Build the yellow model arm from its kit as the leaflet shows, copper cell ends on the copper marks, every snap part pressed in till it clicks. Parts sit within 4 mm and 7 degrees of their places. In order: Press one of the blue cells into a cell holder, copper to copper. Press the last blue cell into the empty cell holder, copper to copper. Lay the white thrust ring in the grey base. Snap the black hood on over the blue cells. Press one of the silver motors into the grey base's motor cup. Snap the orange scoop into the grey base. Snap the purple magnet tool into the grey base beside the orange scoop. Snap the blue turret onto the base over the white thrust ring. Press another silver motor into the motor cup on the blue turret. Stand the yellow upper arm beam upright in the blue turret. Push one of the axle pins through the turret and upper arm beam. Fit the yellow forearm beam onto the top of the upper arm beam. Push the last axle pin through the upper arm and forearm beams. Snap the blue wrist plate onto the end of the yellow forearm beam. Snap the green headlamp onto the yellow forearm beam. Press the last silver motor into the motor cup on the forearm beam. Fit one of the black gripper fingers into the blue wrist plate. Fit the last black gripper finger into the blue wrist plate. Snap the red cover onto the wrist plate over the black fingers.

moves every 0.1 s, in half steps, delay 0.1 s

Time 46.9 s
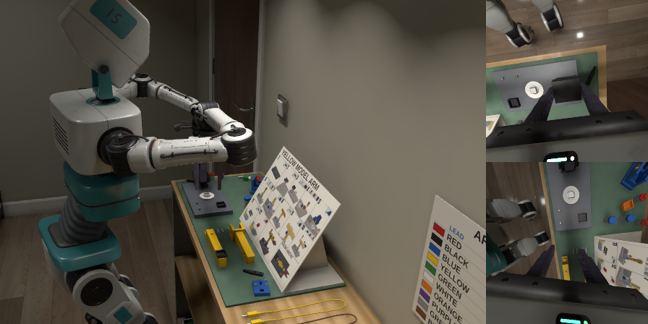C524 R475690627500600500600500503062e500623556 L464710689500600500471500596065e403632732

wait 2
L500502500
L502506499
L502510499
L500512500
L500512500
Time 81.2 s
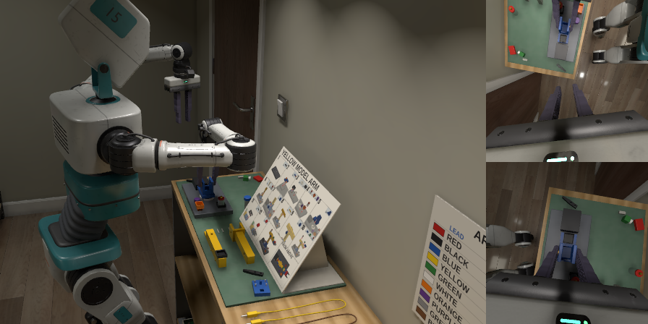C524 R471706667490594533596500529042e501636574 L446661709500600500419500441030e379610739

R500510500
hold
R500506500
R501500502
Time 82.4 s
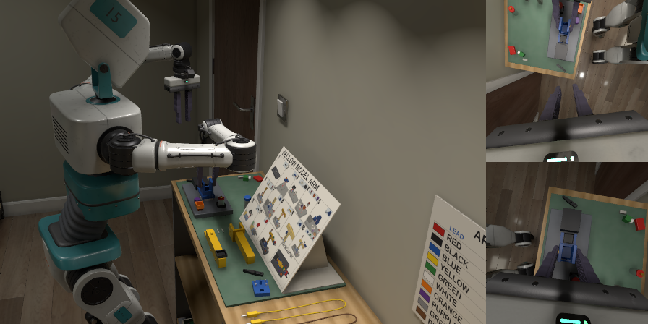C524 R471706667490594533596500529050e501636574 L446660709500600500419500441030e379610739

hold
R499488498 L509506501499498498510
R500464500 L526518502498494494500
R510444486490502497500 L547532501495490491500
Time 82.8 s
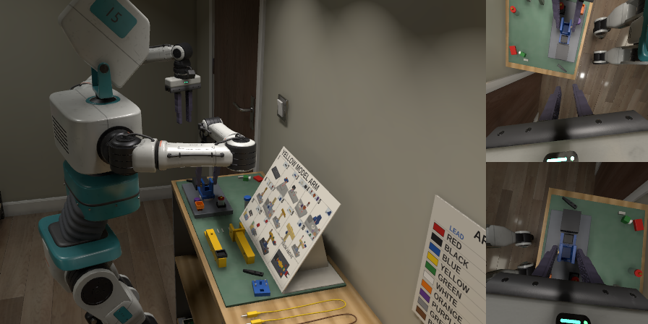C524 R471702667490594533596500529050e501634574 L448662709502600499420501439030e380611739

R524434458472500493500 L566544502491486486500
R534442440463500490500 L580552504490484484500
R538466432462500488500 L584556505490484482500
R534486440469500490500 L584556505490484482500
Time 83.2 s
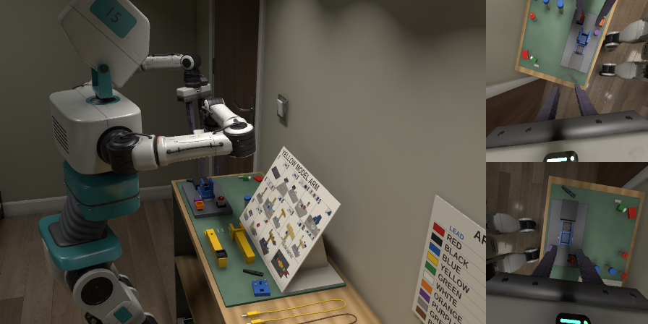C524 R477691655497599510596500529050e500624576 L465673710512599493428504431040e386618738

R525494457479500495500 L584554505490484482500
R513498476489500498500 L582552504488484483500
R505500490495500498500 L580552504488484483500
L573546504488484483500
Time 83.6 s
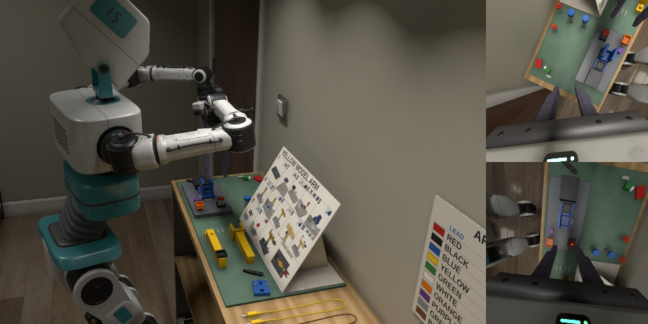C524 R481690649500600500596500529050e500622576 L483685710525596486438505422040e393626737

L563538504491488486500e523526492
L546528503494490489500e514512493
Re498496501 L530518502495494493500e509510495
L517510500496496495500
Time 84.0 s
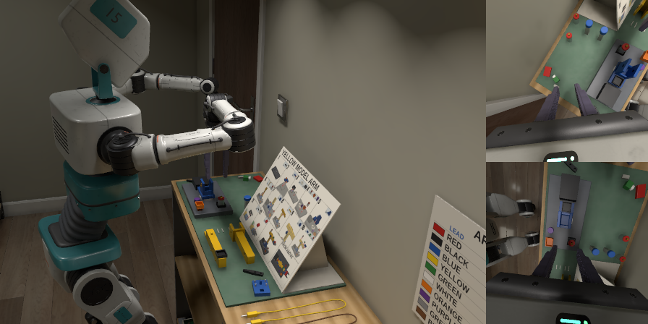C524 R481690649500600500596500529050e500622576 L492692711532593483444504418040e397629736

R501498502
L500502500
hold
hold
B500500495
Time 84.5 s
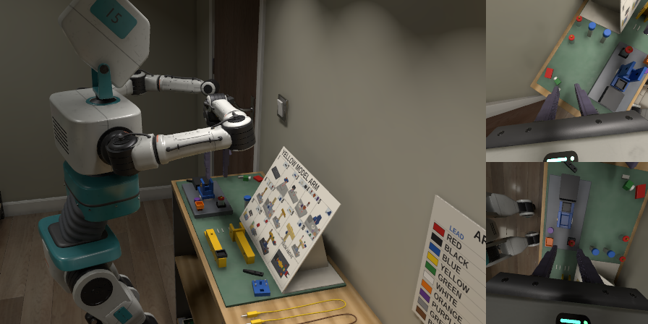C524 R481690649500600500596500529050e499621576 L494692711534592482445504417040e397631735

B500500482
L501500497 B500500464
R501500497 B500500450
L503500497 B500500442
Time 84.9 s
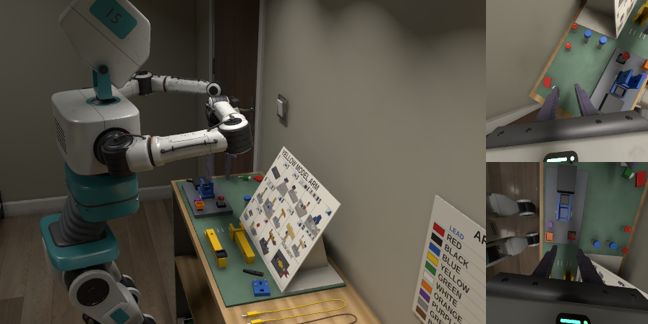C524 R484690639500600500598500519050e496621565 L503692699532592479437504423040e409631733

R501500497 B500500441
B500500448
R500500500 B500500461
B500500478
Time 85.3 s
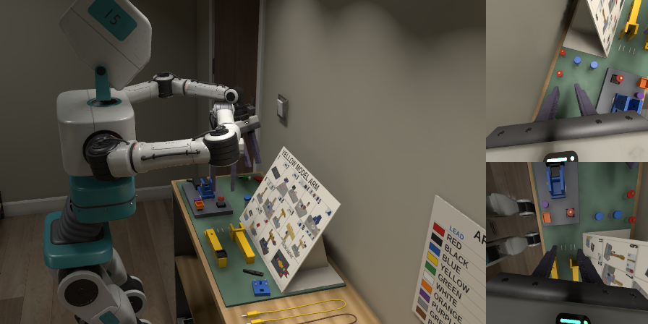C524 R488690622500600500600500504050e487621547 L516692679528593474425504434040e429631727

R499500503 L499500503
R499500504 L497500503
hold
hold
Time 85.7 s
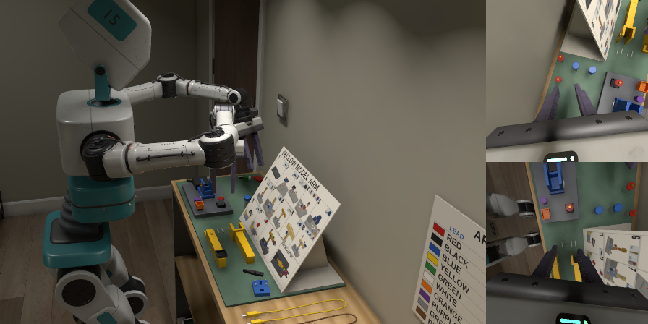C524 R488690622500600500600500503050e486621546 L517692678528592474425504435040e430631727

hold
hold
hold
L485498488495498498500
L476500479488496496500
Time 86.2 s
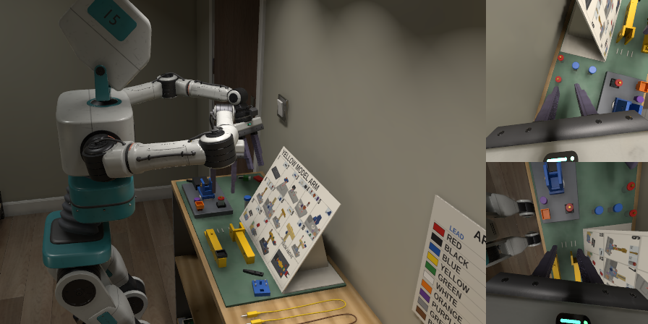C524 R488690622500600500600500503050e486621546 L516692677528592474425504434040e428631728

L507518477483494493500
L548536479481492494500
L568546489485492494500
L571546503494492496500
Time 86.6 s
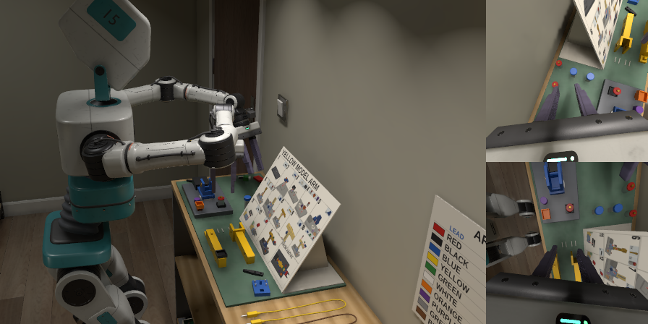C524 R488690622500600500600500503050e486621546 L521697672533587464428499430040e430638726

L556544510501492497500
L541540509504494499500
L522532507
L507522502
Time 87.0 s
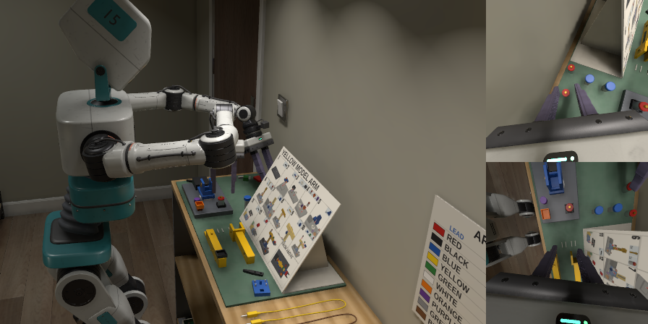C524 R488690622500600500600500503050e486621546 L532707674536587465431499427040e436643719

L501510502
L500504500
hold
hold
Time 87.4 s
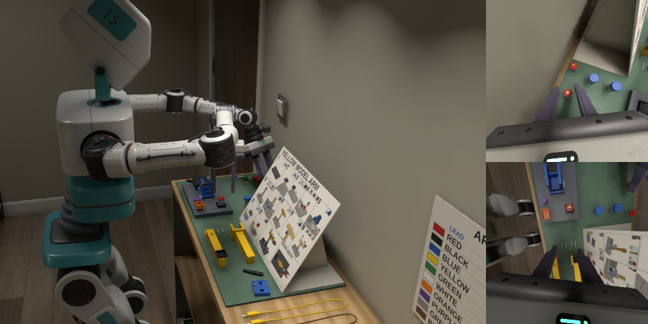C524 R488690622500600500600500503050e486621546 L532709674536587466432500427040e436644719

hold
L498510501
L498524501e498502501
L499538503e499508498
L501540502e499518496
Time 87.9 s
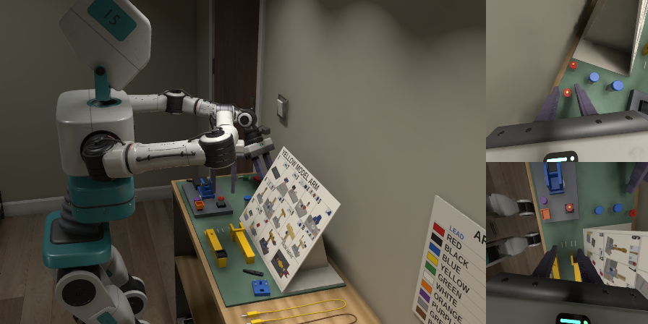C524 R488690622500600500600500503050e486621546 L532713674537587466432500427040e436645719

L498536501
L500522500
L500510500
L500504500
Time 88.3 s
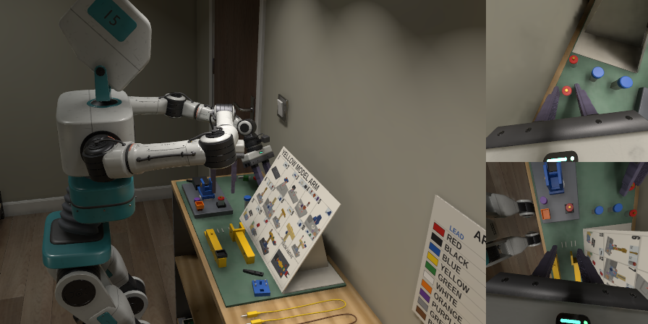C524 R488690622500600500600500503050e486621546 L532719674536587466432500427040e436648718

hold
L500500500500500500472
hold
hold
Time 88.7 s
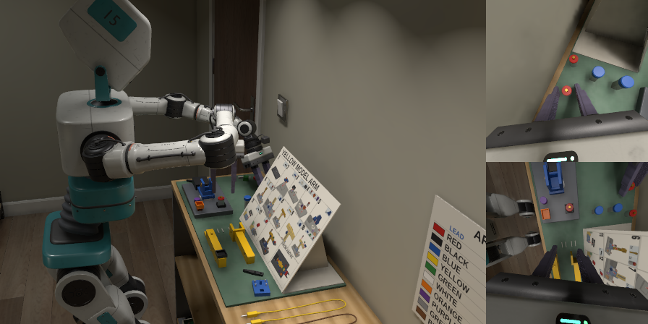C524 R488690622500600500600500503050e486621546 L532719674536587466432500427040e436648718

hold
hold
hold
L498488501
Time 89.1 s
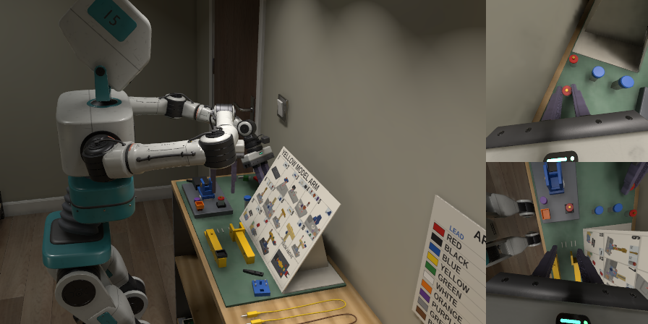C524 R488690622500600500600500503050e486621546 L532719674536587466432500427023e436648718

L494468500
L474450498500506500500
L444444496501516502500
L420444496501522502500
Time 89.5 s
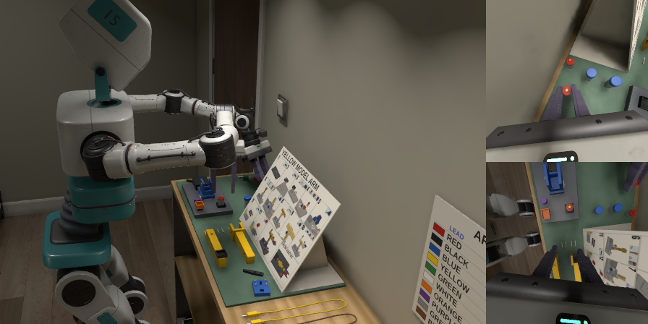C524 R488690622500600500600500503050e486621546 L527712674536587465429500429023e434645721

L410448495501524502500
L407452494501524502500e446474546
L405456495501522502500e445474542
L404460497499522503500e443480539
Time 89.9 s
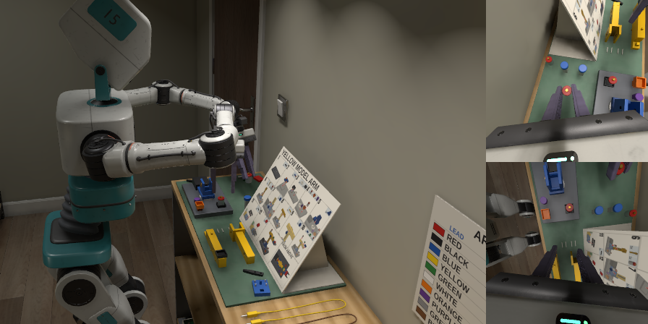C524 R488690622500600500600500503050e486621546 L508700673529587461418501442023e423639733

L402464498499522503500e440488535
L401466500499522503500e438486534
L398474499499522503500
L401490500499520503500
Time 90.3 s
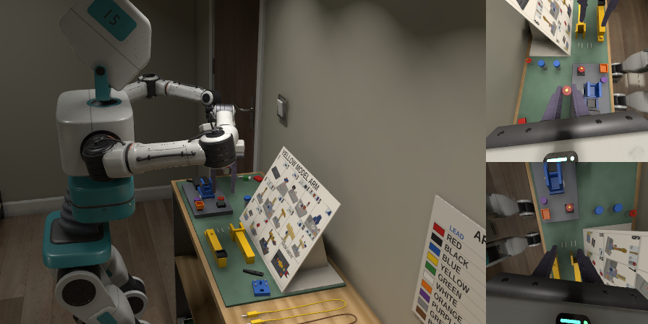C524 R488690622500600500600500503050e486621546 L483692673521587456409501457023e405635743

L408514502498518501500
L432538505498518501500
L465556504498516501500
L490554501499510503500
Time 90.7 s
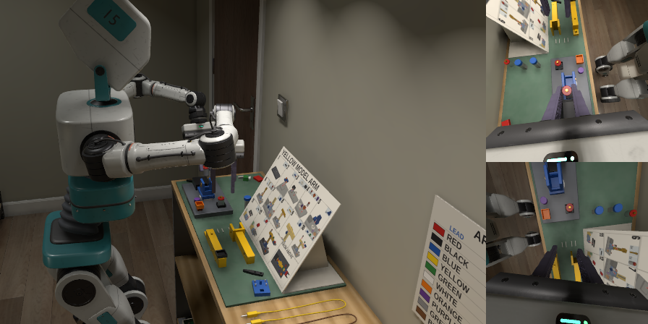C524 R488690622500600500600500503050e486621546 L469699674516587453405501470023e395638746

L500540500
L501522502
hold
L500500500
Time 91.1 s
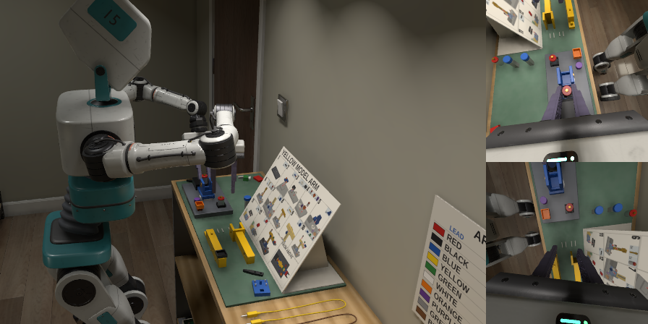C524 R488690622500600500600500503050e486621546 L469705674514587452404500471023e395640746

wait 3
L500502500
L500508500499500498500
L500510500
L500510500
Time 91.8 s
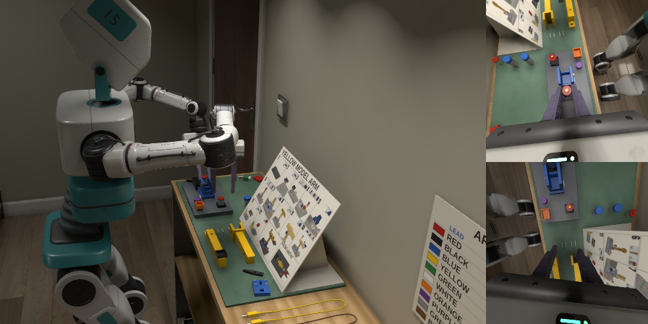C524 R488690622500600500600500503050e486621546 L469706674515586452404500471023e395641746

L500510500
L500510500
L500510500
L500510500
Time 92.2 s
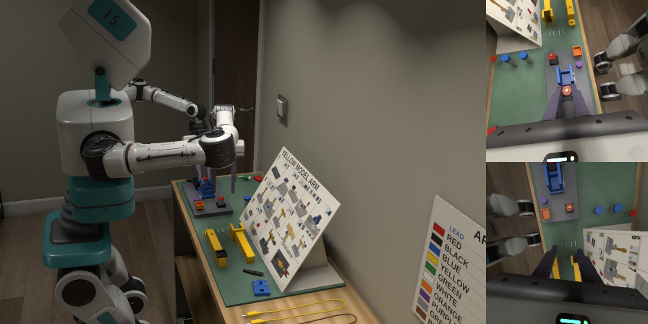C524 R488690622500600500600500503050e486621546 L469708674515586452404500471023e395641746

L500512500
L500510500
L500510500
hold
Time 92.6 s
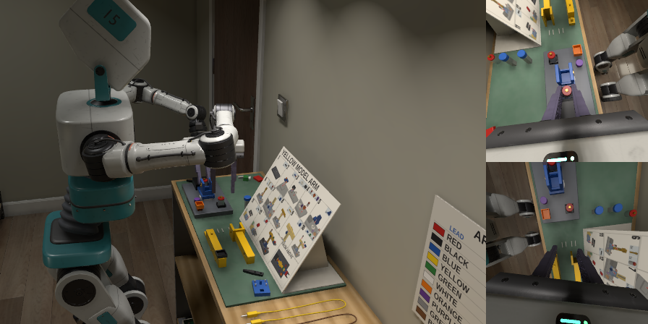C524 R488690622500600500600500503050e486621546 L469709674515586452404500471023e395642746

hold
L500502500
L500500500
hold
hold
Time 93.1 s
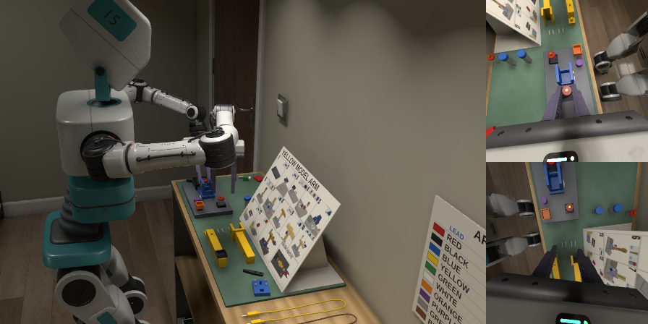C524 R488690622500600500600500503050e486621546 L469709674515586452404500471023e395642746

L500500500500500500514
L500500500500500500509
hold
hold
hold
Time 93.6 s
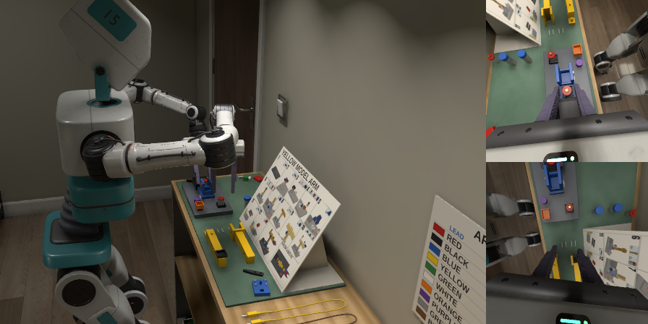C524 R488690622500600500600500503050e486621546 L469709674515586452404500471037e395642746

hold
hold
hold
R503498490500504500500 L498488505
R509494471500510500500 L495466516
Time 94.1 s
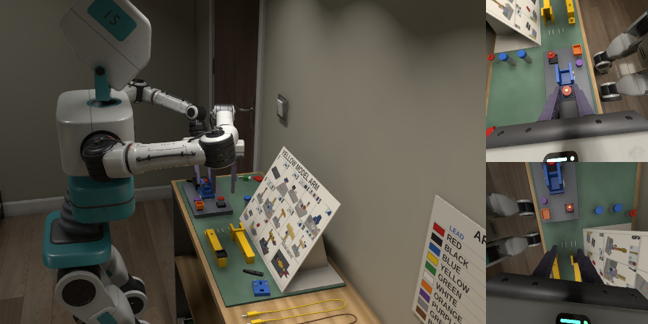C524 R488690621500600500600500502050e486621546 L468709674515586452404500471032e395642746

R516488448500516500500 L501446504e493476505
R523482426500524500500 L516434467495500498500
R528478414500528500500 L532438432493500498508
R528478410501528502500 L540454412491502499500
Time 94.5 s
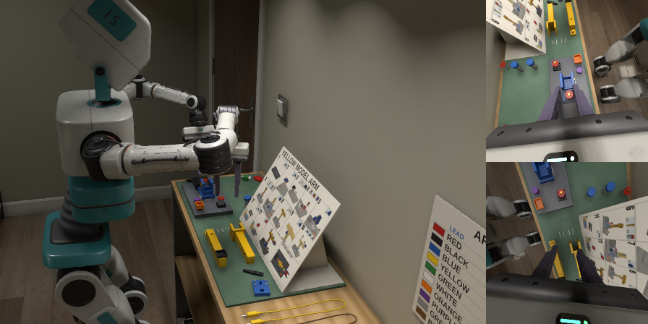C524 R492687608501600500599499487050e484621536 L470697671516585450404501470032e395638746

R528480410499530503500 L543470403490500497500
R528480410498530501500 L543480398490500497500e576498468
R526480411498528501500 L545486398490500497500e577498461
R527480412498528501500 L545490398490500497500e575502455
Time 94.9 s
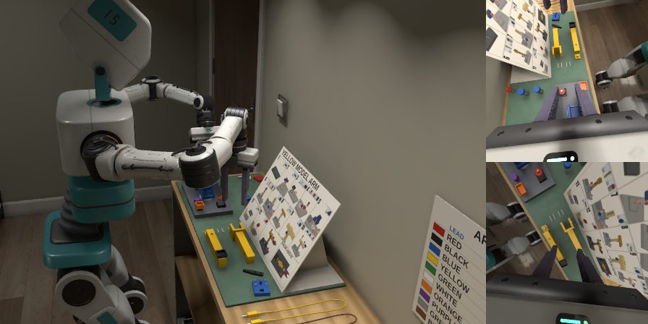C524 R499681586500600500593500463050e475621515 L481690646517581444404500471040e416637737

R526482421500526500500 L543496398492500496500e570504452
R520484434498522501500 L543502398492500494500e570506444
R515488452498516501500 L546508400490498495500
R510492469497510499500 L544512400490498497500
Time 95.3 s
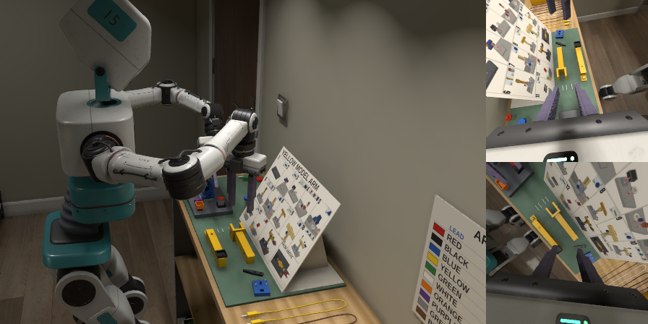C524 R503678571499600501585501448050e469622505 L490690624518577439404500471040e432638725

R505496484499506498500 L544518402490500497500
R502498493500502500500 L543524403490500497500
L541532405490498495500e542526431
L541544410492498494500e538528426
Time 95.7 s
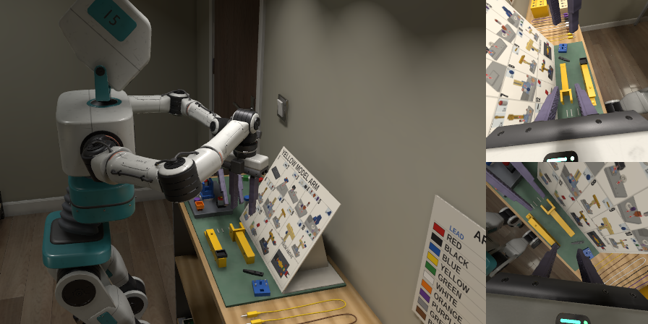C524 R504677569500600500584500446050e467622504 L499695602519572434404499471040e443644708

R500502500 L536550422492500496500
L528556440492500496500
L517552464494498496500
L509542489
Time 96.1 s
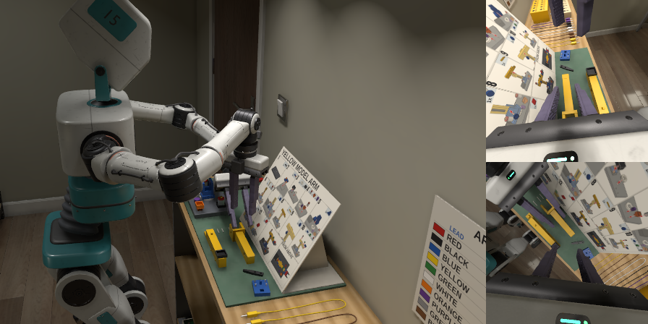C524 R504677569500600500584500446050e468622504 L505706587521568430404500472040e447653696

L504526501
L501512502
hold
hold
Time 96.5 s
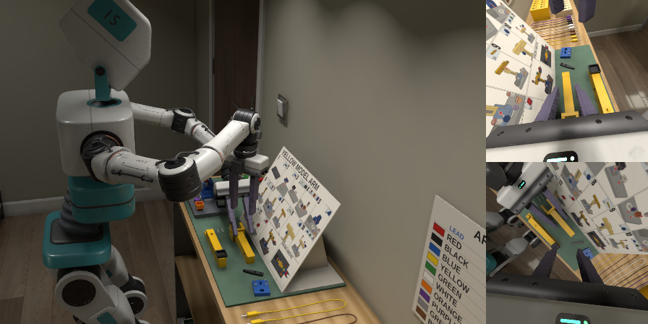C524 R504677569500600500584500446050e468622504 L505710587522568430404500471040e447655695

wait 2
L499512503
L498524505
L499538504
L501544504
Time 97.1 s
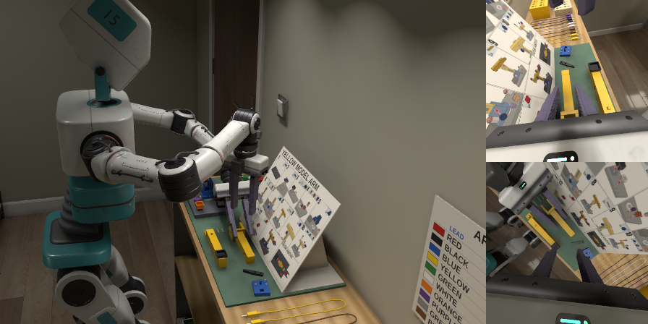C524 R504677569500600500584500446050e468622504 L505712588522568430404501471040e446656695

L500536500
L500524500500500500472
L500512500
hold
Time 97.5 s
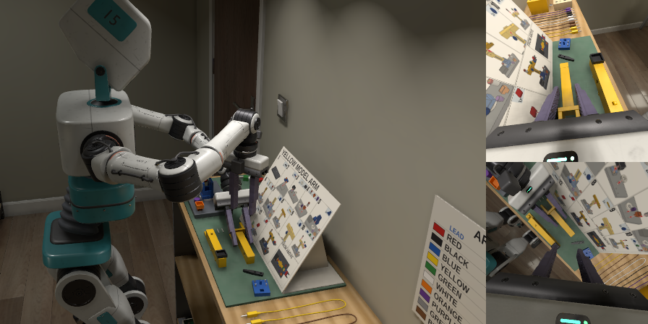C524 R504677569500600500584500446050e468622504 L505720588521568430404500471040e445661694

hold
hold
hold
L499498503
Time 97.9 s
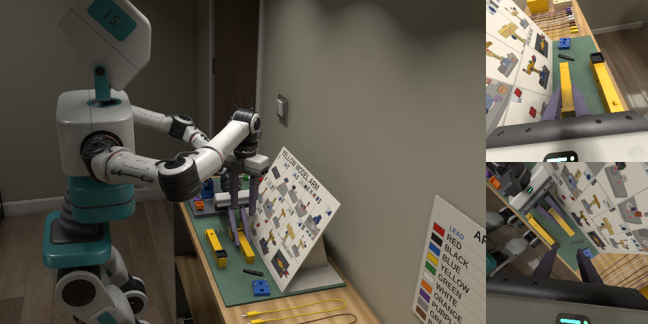C524 R504677569500600500584500446050e467622504 L505720588522568430404501471024e445661694

L499476503e505480507
L499450503501504496500e506466513
L494442513506520481500e503464522
L488448527512534468500
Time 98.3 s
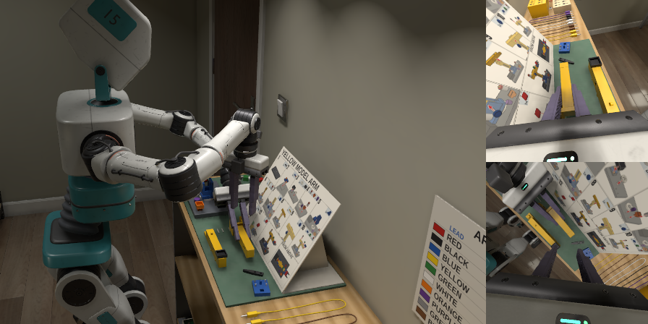C524 R504677569500600500584500446050e468622504 L504712590522568430403507477024e446655697

L483454537514540461500
L481460543514542461500
L480464545516542461500
L480466545514540461500
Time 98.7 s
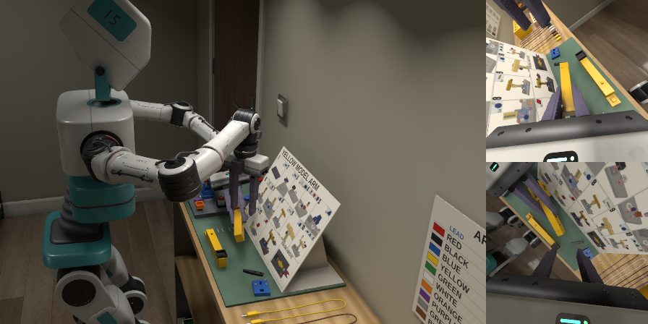C524 R504677569500600500584500446050e467622504 L501703599521570431408538510024e443650707

L478470548514540461500
L476468548514542461500
L476468548517542463500
L477472550517542463500e475480538
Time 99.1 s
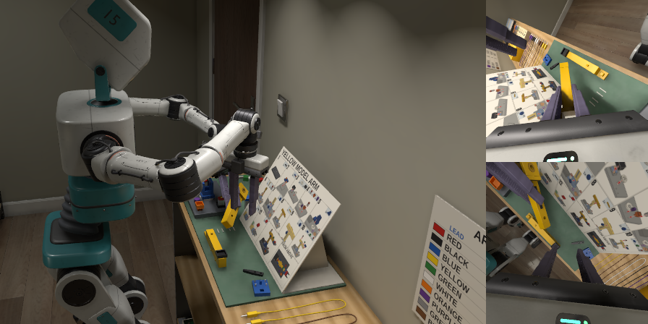C524 R504677569500600500584500446050e467622504 L496697608521570432427558537024e439648714

L479472550515544463500e471482540
L477472550515544463500
L477474550514542461500
L477474550514542461500
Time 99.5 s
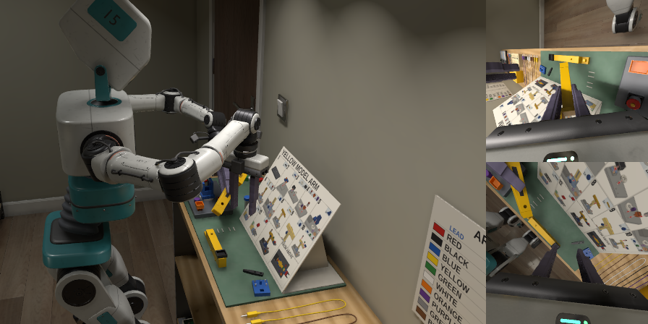C524 R504677569500600500584500446050e467622504 L491690621521572434468569565024e431644725

L477476550515544463500
L477474550515544463500
L475476551515544463500
L476476553515544463500
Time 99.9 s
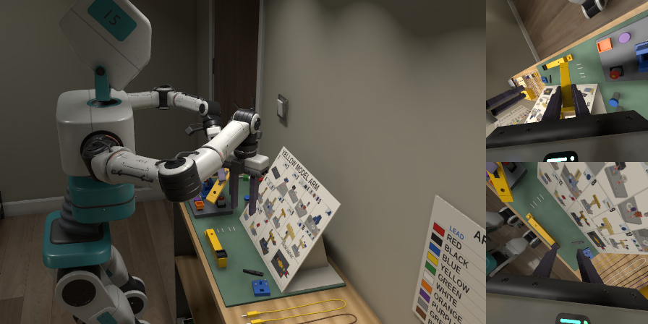C524 R504677569500600500584500446050e467622504 L486684633520573435512564576024e423643732

L478478552515544463500
L476478553513544464500e459490527
L476480553513544464500
L476480553515544463500
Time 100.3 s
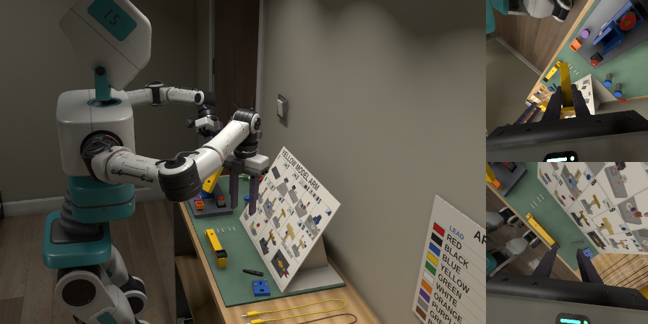C524 R504677569500600500584500446050e468622504 L481679645520574436553547570024e413642739

L476482553515544465500
L476482553515544465500
L475486555513544464500
L476492553514544466500
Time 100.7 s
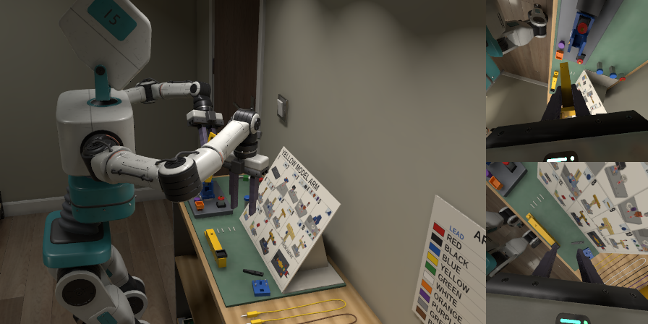C524 R504677569500600500584500446050e467622504 L475675657519576437584521551024e404641743

L480502545513540470500
R500500500 L485512535510532475500
L492520520505520484500
L496524506502508493500
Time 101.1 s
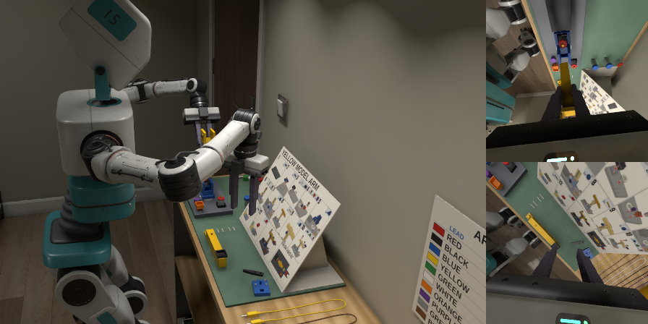C524 R504677569500600500584500446050e467622504 L472677664519576438595501530024e397643745

L500516500502502499500
hold
hold
hold
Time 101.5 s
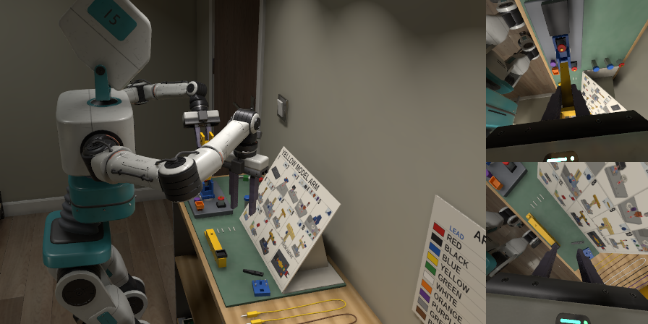C524 R504677569500600500584500446050e468622504 L472680664518577439596500529024e397644745

hold
L500502500
L500506500
L500510500
L502512499
L500512500
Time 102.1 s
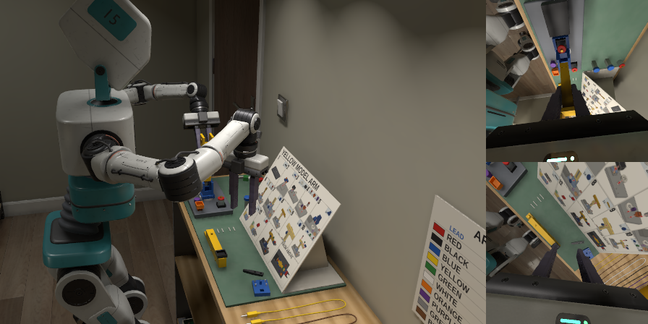C524 R504677569500600500584500446050e468622504 L472681664518577438596500529024e397644745

L500510500
L500510500
L500510500
L500510500
